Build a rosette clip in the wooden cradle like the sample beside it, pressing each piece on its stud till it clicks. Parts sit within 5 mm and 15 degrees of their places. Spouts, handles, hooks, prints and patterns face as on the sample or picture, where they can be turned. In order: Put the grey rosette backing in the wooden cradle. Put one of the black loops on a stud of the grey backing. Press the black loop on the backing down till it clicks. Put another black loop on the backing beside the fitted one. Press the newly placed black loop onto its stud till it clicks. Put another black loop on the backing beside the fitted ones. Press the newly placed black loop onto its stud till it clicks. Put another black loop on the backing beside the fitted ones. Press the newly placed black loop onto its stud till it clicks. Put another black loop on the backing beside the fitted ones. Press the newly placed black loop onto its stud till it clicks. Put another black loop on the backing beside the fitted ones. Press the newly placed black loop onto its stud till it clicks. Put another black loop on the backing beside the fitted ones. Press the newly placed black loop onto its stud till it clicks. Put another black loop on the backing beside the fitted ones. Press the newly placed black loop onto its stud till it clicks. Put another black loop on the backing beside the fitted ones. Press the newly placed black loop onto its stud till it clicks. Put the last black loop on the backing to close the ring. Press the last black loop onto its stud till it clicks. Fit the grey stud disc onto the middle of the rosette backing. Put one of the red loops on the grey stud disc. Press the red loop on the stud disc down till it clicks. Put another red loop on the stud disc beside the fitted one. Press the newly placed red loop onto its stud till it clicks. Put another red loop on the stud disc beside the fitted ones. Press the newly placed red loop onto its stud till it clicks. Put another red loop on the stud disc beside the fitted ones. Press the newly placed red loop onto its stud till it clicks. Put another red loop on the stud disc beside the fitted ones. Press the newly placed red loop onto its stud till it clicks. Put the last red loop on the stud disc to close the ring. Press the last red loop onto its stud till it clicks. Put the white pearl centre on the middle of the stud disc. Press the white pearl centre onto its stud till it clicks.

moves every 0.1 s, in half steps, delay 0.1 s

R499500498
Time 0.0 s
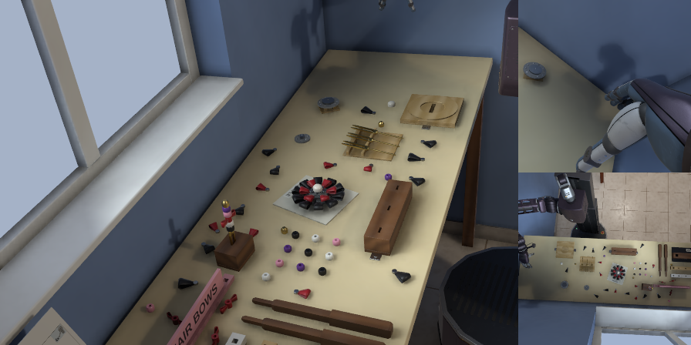C534 R586689734500600500412500548081t513490603i518589604m503590605r489590602l476588586e672651738

Rm500499500
Ri498500500m500484499r500491501l500498501
Ri496500500m500463488r500464495l502480506
Ri496500500m501452468r502446473l505455497
Ri497500500m502463463r502455456l506448474
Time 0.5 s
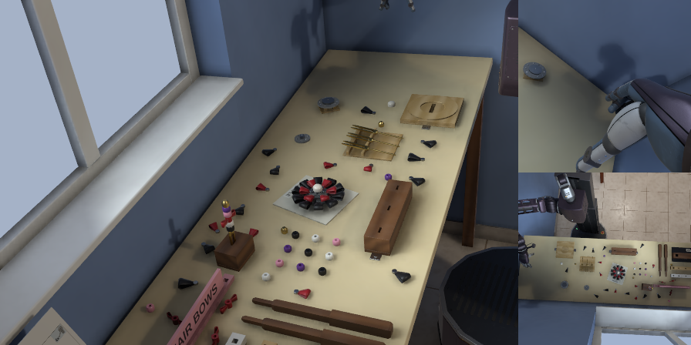C534 R586689734500600500412500548074t513490603i515589604m503564600r489568602l477577590e672651738

Rm502483472l504465460
hold
Rm500498494l500499486
Rt500501500i500499500m500499496r500501495l500501495
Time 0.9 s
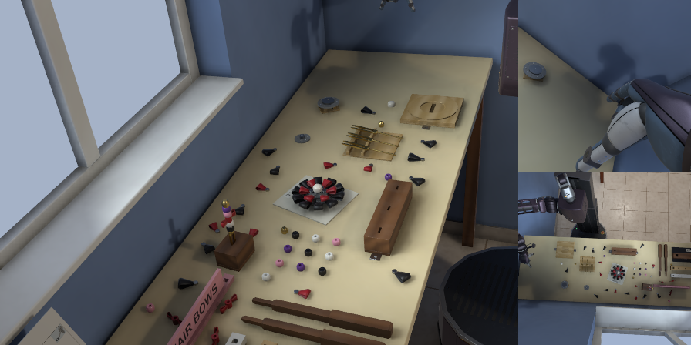C534 R586689734500600500412500548061t513490603i513589604m505537566r491533560l482532553e672651738

R486508492500496500500t500508501i499491500
R467522485500490500500t500512496i500488495
R440538478500482500500t500515490i500485488r500500499
R419548471500478500500t500513487i500489487
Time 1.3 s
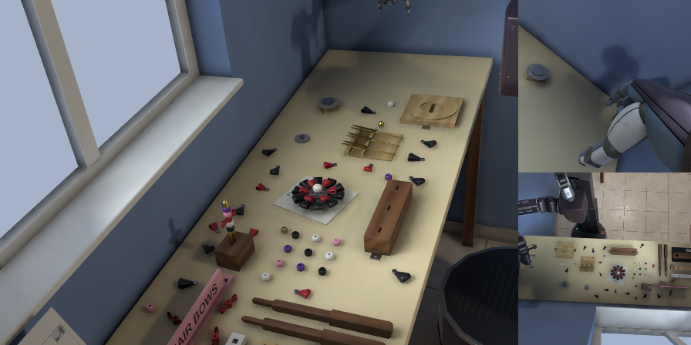C534 R582692732500600500411500545045t513499603i513577602m505536563r491534555l482533550e670651738

R404552468500474500500t500511494i500494498m500500499
R401552465501472502500t501518497i502484496m500500498r500500498l501500498
R404552466501472502500t500503498i500498499m500500499r500499500l501500500e408510483
R404554466501474502500t501512497i502487493m500500498r500500499l500500499
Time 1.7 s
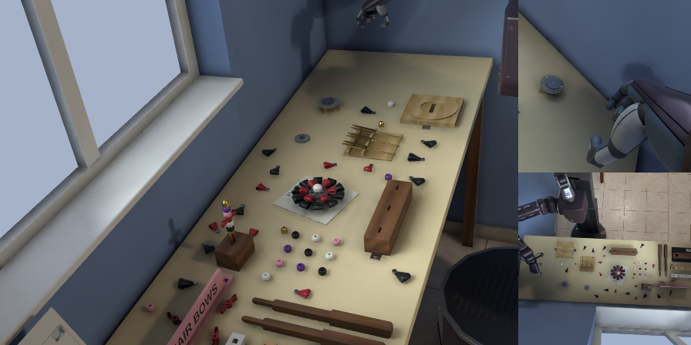C534 R567700727501600499405501531026t513513594i513567595m505536562r491534555l482533550e654652737

R404556466501474502500t499492497i499508498m500500501r500500501l500500501
R406558465501472502500i499506500
R409564468501472502500
R414568470501472502500
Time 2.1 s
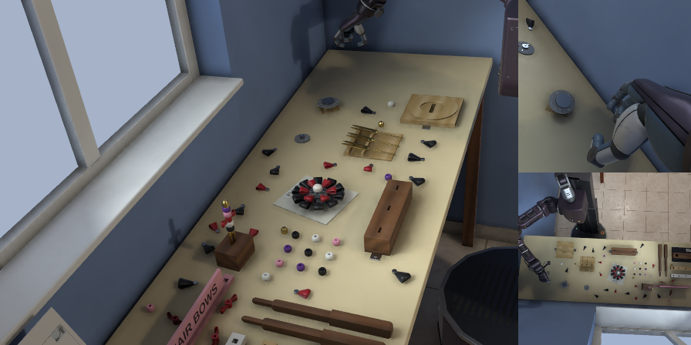C534 R546713720501600500401501511027t513512591i513566591m505536562r491534555l482533550e636656733

R426582474501472502500t500499500
R440592478501474502500
R462592484501476502500e456570474
R479584491501480502500e473560480
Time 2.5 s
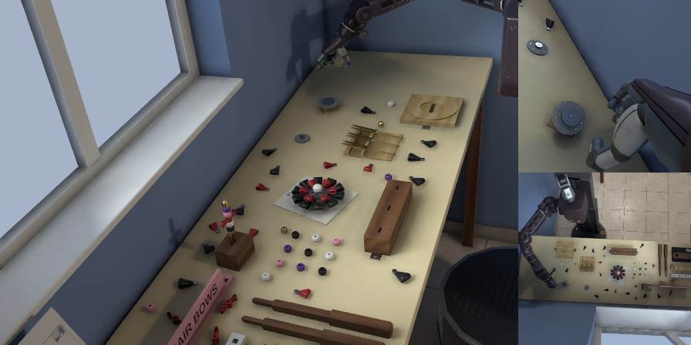C534 R534727716500600500400500495030t513510591i513568592m505536562r491534555l482533550e622669726

R492558496501486502500
hold
R499504498
hold
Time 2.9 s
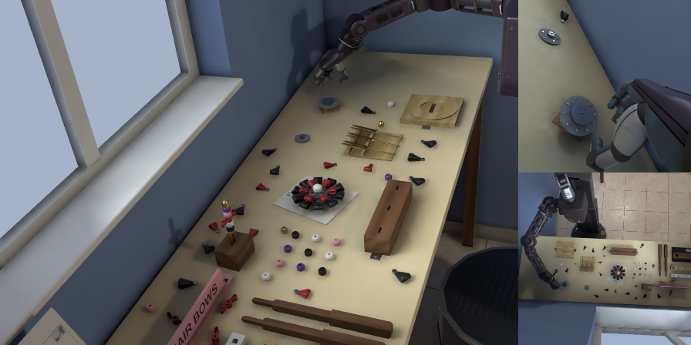C534 R531739715500600500401500485030t513510591i513568592m505536562r491534555l482533550e618678723

hold
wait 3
R502496495
hold
hold
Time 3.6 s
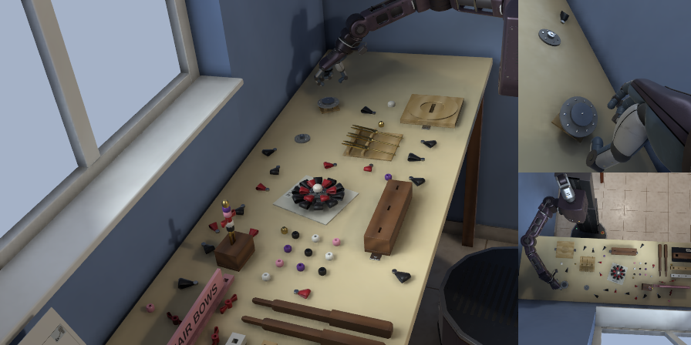C534 R531739715500600500401500485030t513510591i513568592m505536562r491534555l482533550e618678723

hold
R493516488
R485534478
R480546469
R481546473
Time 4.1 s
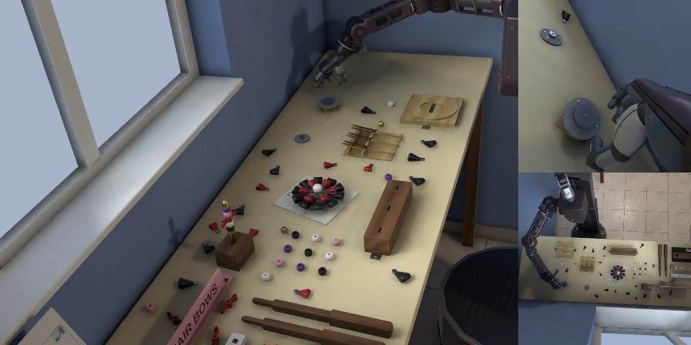C534 R530740714500600500401500485030t513510591i513568592m505536562r491534555l482533550e616680722

R489538481
R496528491
R499518498
R499514498
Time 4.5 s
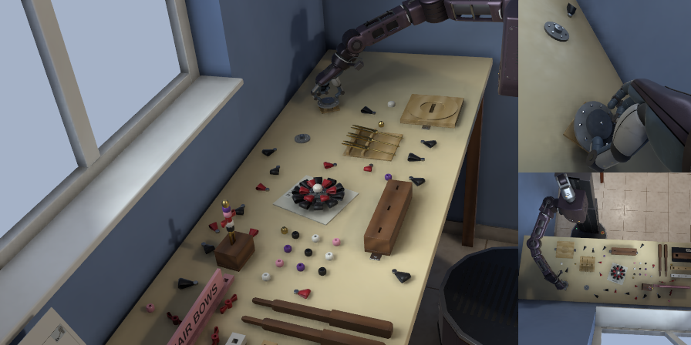C534 R527749710500600500401500485030t513510591i513568592m505536562r491534555l482533550e613685718

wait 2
Ri500501500
hold
R502500499
hold
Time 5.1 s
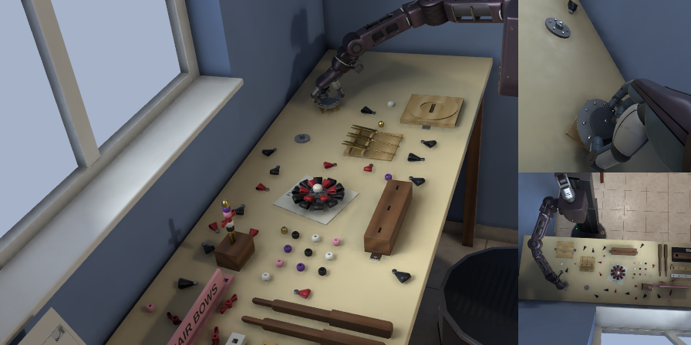C534 R527751710500600500401500485030t513510591i513569592m505536562r491534555l482533550e612686717

R501502497
R501504497
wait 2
Rt501505500i501495500
R501502497
hold
Rt500504500i500495500
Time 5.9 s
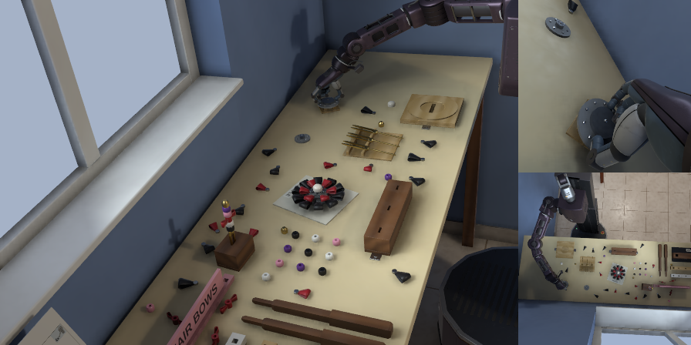C534 R527751710500600500401500485026t513513591i514566591m505536562r491534555l482533550e612687717

Rt500501500i499500500
Rt500499500i500499500m500500499r500500499l500500499
Rm500500498r500500498
Rt500501500i500498500l500500498
Rm500500498r500500498
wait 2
R501494497
R501488497
